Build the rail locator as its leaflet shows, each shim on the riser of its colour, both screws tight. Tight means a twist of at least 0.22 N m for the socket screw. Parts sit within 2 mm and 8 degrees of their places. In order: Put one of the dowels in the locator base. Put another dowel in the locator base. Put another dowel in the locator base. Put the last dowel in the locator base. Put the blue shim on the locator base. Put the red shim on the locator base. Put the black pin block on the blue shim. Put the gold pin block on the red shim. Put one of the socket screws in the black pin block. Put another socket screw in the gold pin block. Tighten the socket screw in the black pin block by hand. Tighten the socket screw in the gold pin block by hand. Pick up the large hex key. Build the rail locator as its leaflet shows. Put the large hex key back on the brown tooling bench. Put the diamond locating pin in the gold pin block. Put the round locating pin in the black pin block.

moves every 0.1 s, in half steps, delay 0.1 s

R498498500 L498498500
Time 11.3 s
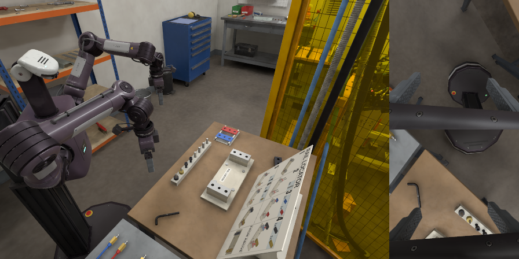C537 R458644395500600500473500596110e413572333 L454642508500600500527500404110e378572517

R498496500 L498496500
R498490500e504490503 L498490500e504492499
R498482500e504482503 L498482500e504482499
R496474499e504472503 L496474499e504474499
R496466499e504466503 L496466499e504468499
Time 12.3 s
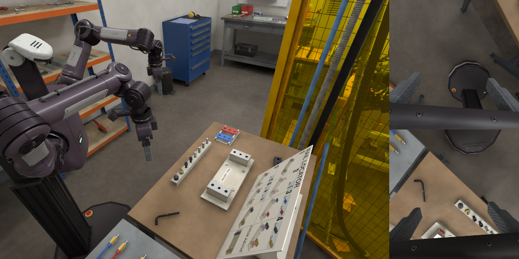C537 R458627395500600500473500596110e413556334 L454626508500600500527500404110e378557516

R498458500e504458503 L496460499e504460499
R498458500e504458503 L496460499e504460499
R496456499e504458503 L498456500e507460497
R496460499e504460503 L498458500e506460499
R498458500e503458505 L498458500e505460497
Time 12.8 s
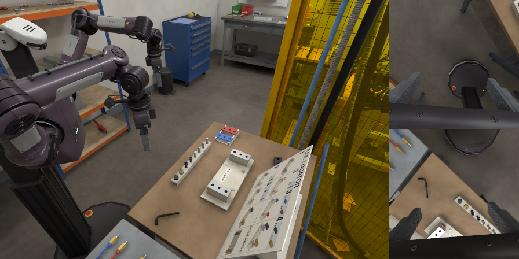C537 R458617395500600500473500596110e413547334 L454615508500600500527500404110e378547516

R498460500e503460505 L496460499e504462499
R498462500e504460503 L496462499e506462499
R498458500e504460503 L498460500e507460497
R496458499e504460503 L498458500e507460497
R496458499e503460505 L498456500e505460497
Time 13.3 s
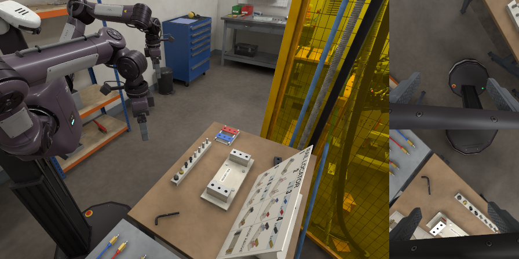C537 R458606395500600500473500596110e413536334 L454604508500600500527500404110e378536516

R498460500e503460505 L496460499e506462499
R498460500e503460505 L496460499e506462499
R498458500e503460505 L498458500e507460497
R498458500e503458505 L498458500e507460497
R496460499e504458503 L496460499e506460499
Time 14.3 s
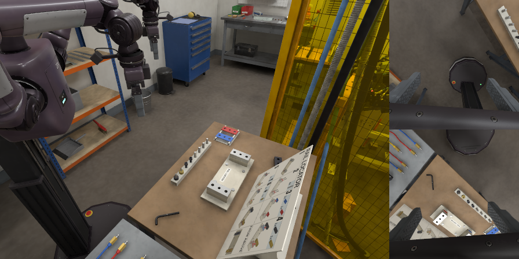C537 R458583395500600500473500596110e412513334 L454581508500600500527500404110e378513516

R498464500e505462503 L498464500e506462501
R498470500e508464502 L498470500e507466504
R496480499e508474502 L496480499e505476503
R496490499 L496490499
R498496500
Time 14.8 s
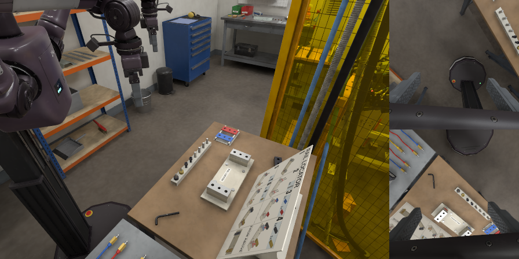C537 R458576395500600500473500596110e413504333 L454574508500600500527500404110e378504517

hold
R498496500
hold
hold
B501501498
B505504492
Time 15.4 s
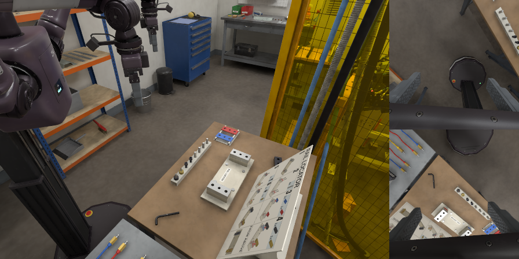C537 R458576395500600500473500596110e413503333 L454574508500600500527500404110e378504517

B512508484
B518512476
B524516468
L503502505 B529520461
B534523455
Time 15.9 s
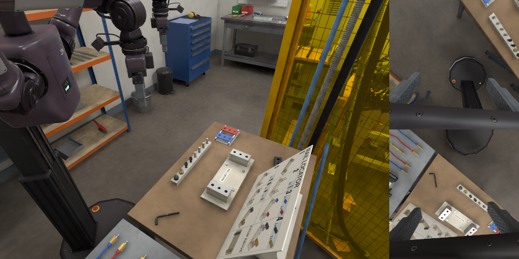C537 R464576394500600500484500599110e413503337 L472574506500600500517500401110e398504523

B539525448
B543527443
B546529439
B548530435
B550531433
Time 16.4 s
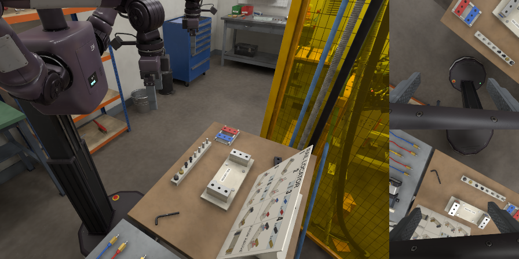C537 R475576390500600500506500600110e413503345 L508574498500600500495500400110e439504529

B551532432
B551532432
B550531433
B550531434
B547530437
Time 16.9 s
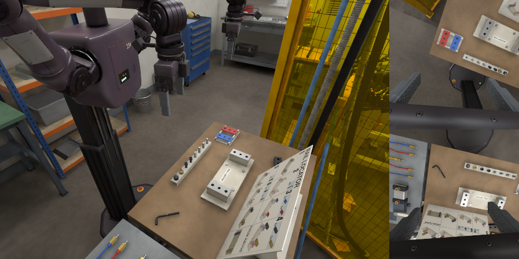C537 R487576382500600500529500596110e415503352 L544574479500600500471500404110e479504527

B544528441
B540525446
B536523451
B531521457
B526518464
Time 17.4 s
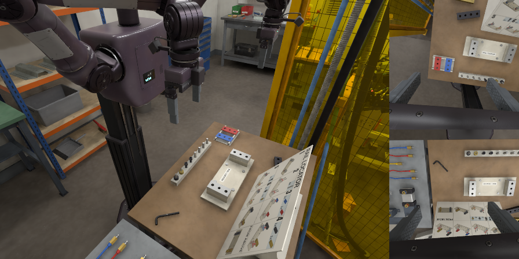C537 R495576372500600500550500587110e419504360 L573574454500600500450500413110e525503514

B520514473
B515510481
B509505488
hold
hold
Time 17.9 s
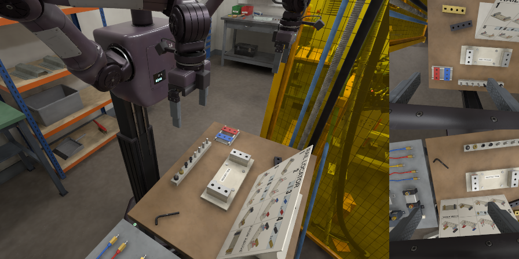C537 R498576369500600500556500583110e421504362 L581574445500600500445500417110e536503508

hold
hold
hold
hold
hold
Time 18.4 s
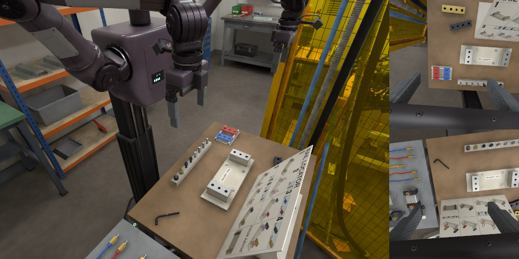C537 R497575368500600500556500583110e421503361 L580574445500600500445500417110e536504508

hold
hold
R487518502500488500460 L482516507500508500460
R482542500500476500460 L471538511500518500460
R474566499500462500460 L461560513500528500460
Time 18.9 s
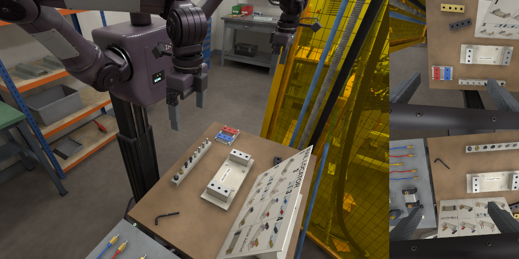C537 R496579368500600500550500587110e420504361 L578577446500600500441500419110e537504509

R466582495500452500500e487548453 L452574517500534500500
R462590496500448498500e489562445 L445582520500538500460
R462592496500446498500e489562451 L441582519498540500460
R462592496500446500460e491554464 L441582519498538500460e527540528
R462590498500446500460e491560464 L443582519500538500465e529542518
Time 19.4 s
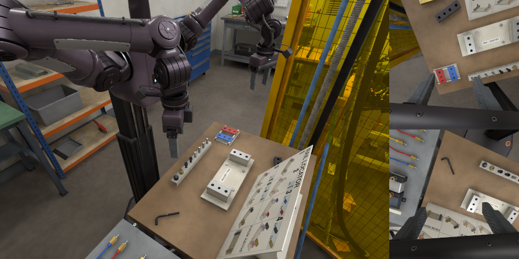C537 R487603367500600500505500600085e416518349 L564598450500600500417500444056e542511520

R464590499500446500460 L445582520500538502500e530544512
R464590497498446500462e489560471 L445582520500538502500e531548508
R464590497498446498500e487568473 L445584520500538500500e532552504
R462590496500446498500e485576474 L443582519500540500500e533554498
R462590496500446500500e482578478 L443582519500540500500e534558495
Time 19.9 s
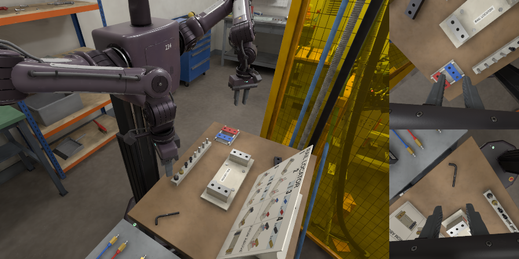C537 R477628366500600500454500589032e412535340 L549622455500600500403500477028e550524525

R462590496498448500500e480576486 L445582520500538500500e531554488
R466582497498452500500e479566494 L445582520498538500500e529560486
R470572496498456500500e480552498 L445582520498538500500e528566481
R478554500500466498500e484536501 L445584522500538500500e527570477
R485534501500478498500e489522502 L445582520500538500500e524576474
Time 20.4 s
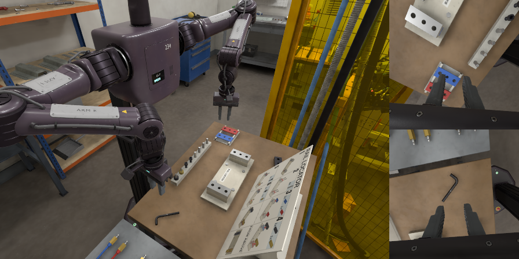C537 R468651364500600500420500560032e406554337 L534645460500600500401500515028e558540522

R492516500e498512500 L445582520500538500500e519582477
R496504501500498500500 L445582520500538500500e513582476
Re506500499 L449576518498536500500e503580484
L456566518498532500500e500566488
L471552513500520500500e500546488
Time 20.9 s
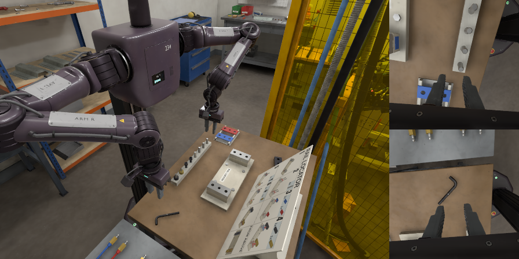C537 R467654364500600500416500554032e403559338 L520667465500600500413500548028e563563515

L486538507500508500500e500526490
L498518502e500508498
Le500502502
hold
hold
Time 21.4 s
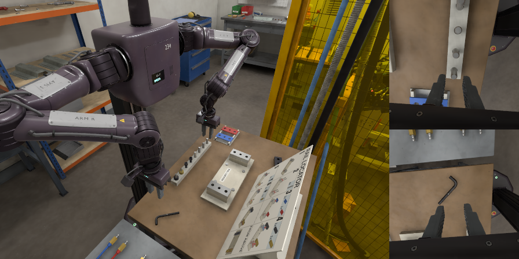C537 R467654364500600500416500554032e404558338 L517674466500600500416500554028e563569513

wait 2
R499498504 L497500504
hold
L497498504
R497498504
hold
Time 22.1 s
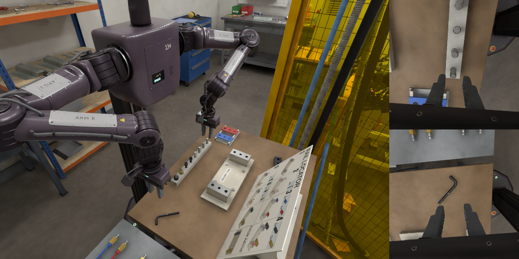C537 R467654365500600500416500554032e404558337 L517674466500600500416500554028e563569513

hold
L502516500e496518507
L502534498e494536511
L502538500
L500532502
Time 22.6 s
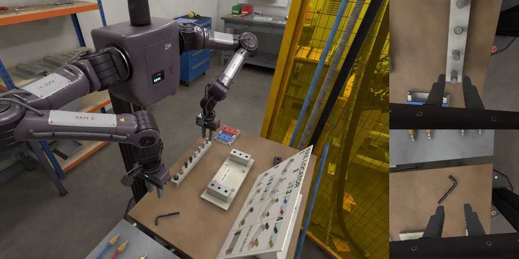C537 R466654365500600500416500554032e404558337 L518679465500600500416500554028e562573514

L498518502
hold
L500500502
hold
R500498502 L500500502500500500472
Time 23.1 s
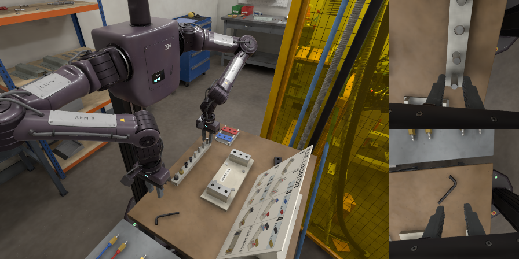C537 R466654365500600500416500554032e404558337 L518682466500600500416500554028e562576514

hold
hold
hold
hold
hold
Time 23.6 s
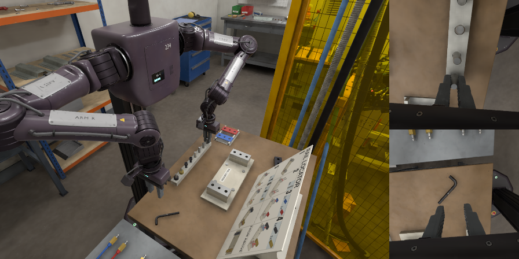C537 R467654364500600500416500554032e404558337 L518682465500600500416500554011e562576514

L497496504
L497478504
L502460500
L512450492
L524446482
L546456464
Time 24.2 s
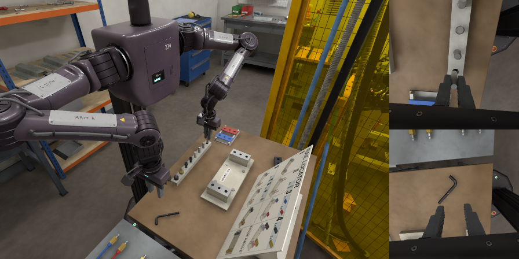C537 R467654365500600500416500554032e404558337 L519673464500600500416500554011e562570516

L564468447e506468479
L573474441e507470475
L575474440e505476475
L575478440e506482473
L573482441e503486464
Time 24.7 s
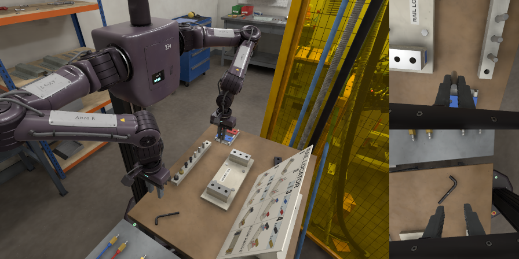C537 R467654364500600500416500554032e404558338 L538665449500600500416500554011e564563509

L573486441e500492459
L575492440e501494455
L570496445e502496451
L558500453e499500455
L537508471
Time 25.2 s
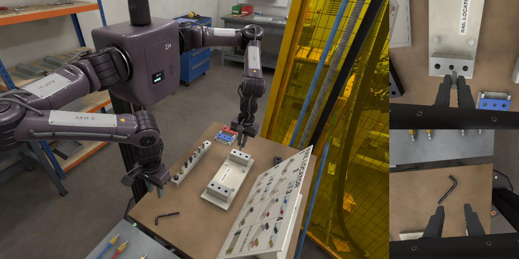C537 R467654364500600500416500554032e404558338 L558663432500600501416499554011e564562497

L516518489
L504514501
L499506504
hold
hold
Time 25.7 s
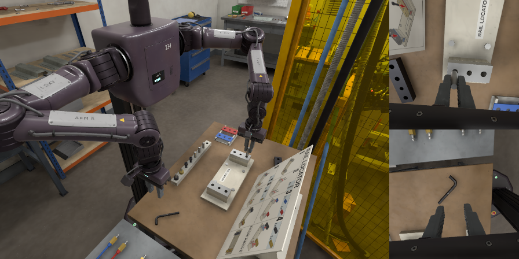C537 R467654365500600500416500554032e404558338 L562666429500600500416500554011e564563495

hold
L499502504
L498506508
L498508508
L499508504
L500508502
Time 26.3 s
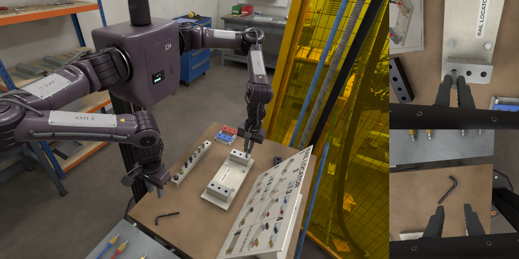C537 R467654364500600500416500554032e404558338 L561667430500600500416500554011e564564496

L500510502
L499510504
L499510504
L499510504
L500510502
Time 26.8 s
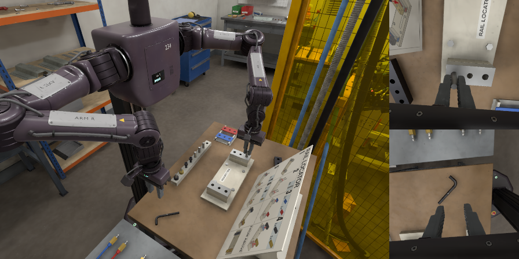C537 R467654364500600501416500554032e404558338 L561671430500600500416500554011e563566495

L500510502
L500508502
L499504504
hold
hold
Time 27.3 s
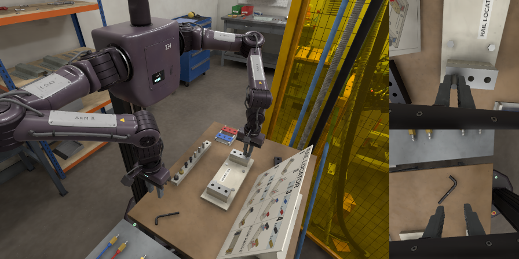C537 R467654364500600500416500554032e404558338 L561673430500600500416500554011e563567494

hold
hold
hold
L499500506
hold
hold
L499500504500500500518
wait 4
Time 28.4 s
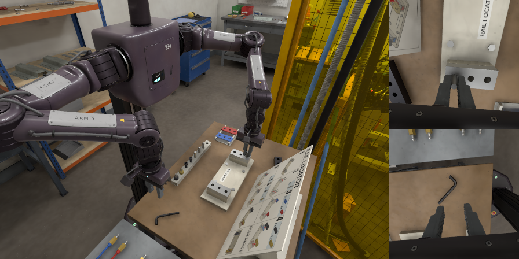C537 R467654364500600501416500554032e404558338 L561673430500600500416500554014e563567495

hold
hold
hold
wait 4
L499488504
L499470504
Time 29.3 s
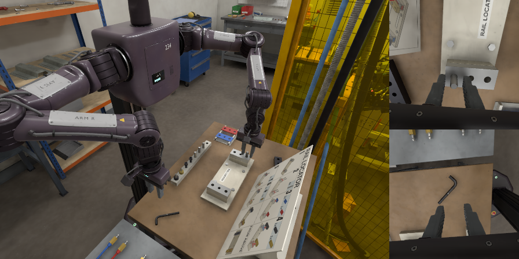C537 R467654364500600501416500554032e404558338 L562672430500600500416500554029e563567495

L493456507
L484448511
L463462523
L435490538e502494523
L417512549e500504520
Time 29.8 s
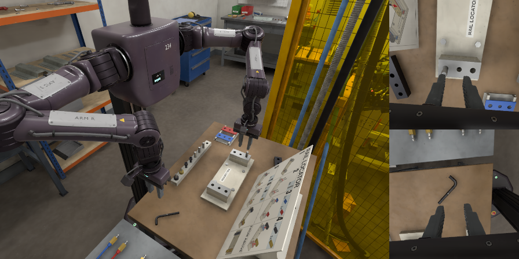C537 R467654364500600501416500554032e404558338 L556663433500600500416501554029e564563500

L412516550
L412516550
L414518550
L415518548
L414516550e498518498
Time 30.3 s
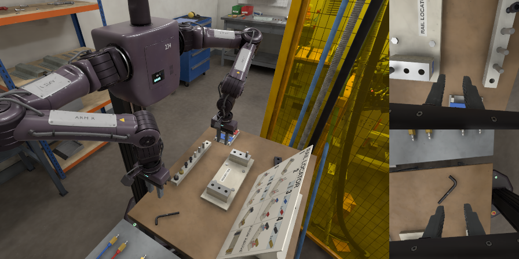C537 R467654365500600501416500554032e404558337 L529668448500600500416500554029e564568505

L417516549e498518489
L424514542
L443518531
L470524518
L488520510
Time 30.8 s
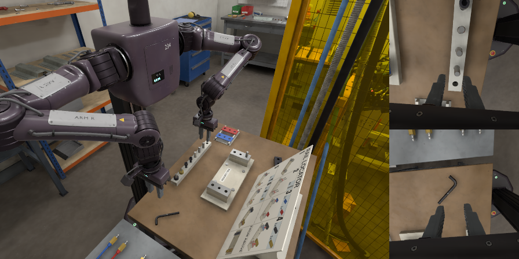C537 R466654364500600500416500554032e404558337 L513672457500600500416500554029e563572503

hold
hold
L500500502
hold
L498508502
L498524500
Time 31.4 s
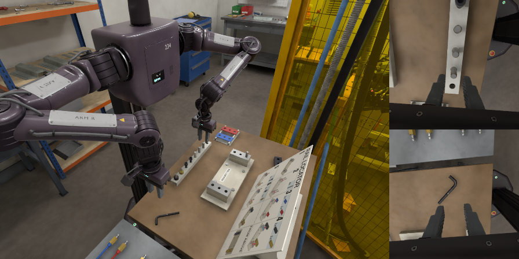C537 R467654364500600500416500554032e404558337 L512674458500600500416500554029e563575503

L500534500
L500534500
L500526502
hold
hold
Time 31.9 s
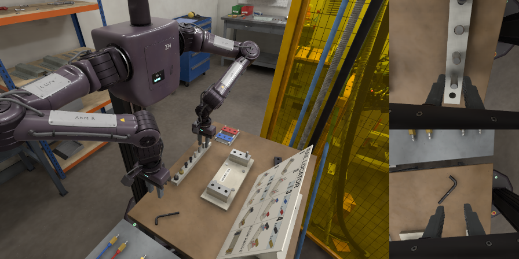C537 R467654364500600500416500554032e404558337 L512682457500600500416500554029e562579502

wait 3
L500500500
hold
hold
L498498502
hold
L500500502500500500472
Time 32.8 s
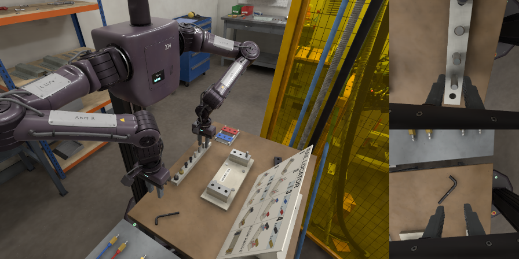C537 R467654364500600500416500554032e404558337 L512682457500600500416500554029e562579502

L500500502
hold
hold
hold
hold
L500496502
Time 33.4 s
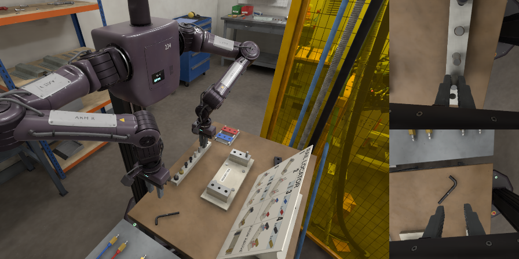C537 R467654364500600500416500554032e404558337 L512682457500600500416500554011e562579502

L500476502
L502456500e506472499
L520446492e507460504
L540446482e508456512
L566456468e505458515
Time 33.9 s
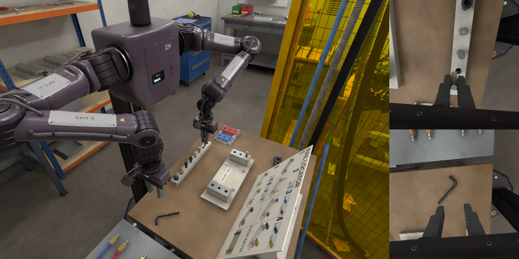C537 R466654364500600500416500554032e404558338 L515673455500600500416500554011e563574502

L584466458e504460511
L593470453
L593472453
L586480456
L577488460
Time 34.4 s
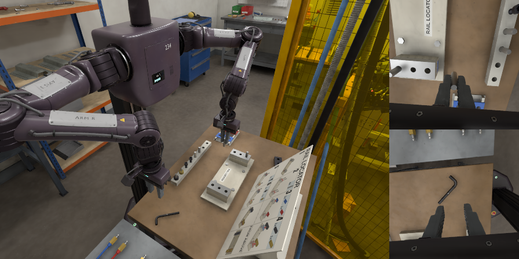C537 R467654364500600500416500554032e404558337 L539664443500600500416500554011e564564505

L552504474
L525518487
L507516497
hold
hold
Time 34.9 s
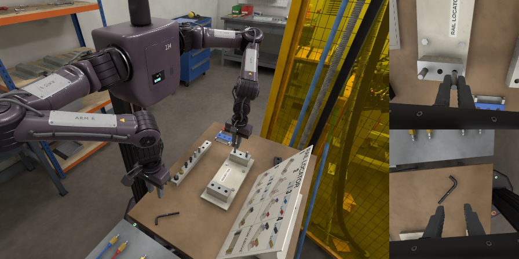C537 R467654364500600500416500554032e404558338 L549666437500600500416500554011e564565502

L499498504
hold
hold
hold
L499498504
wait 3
L500502502
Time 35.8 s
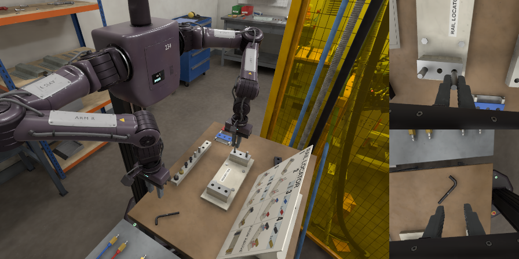C537 R467654364500600500416500554032e404558338 L549666437500600500416500554011e564565502

L500506502
L497508504
L497510504
L499510504
L500510502
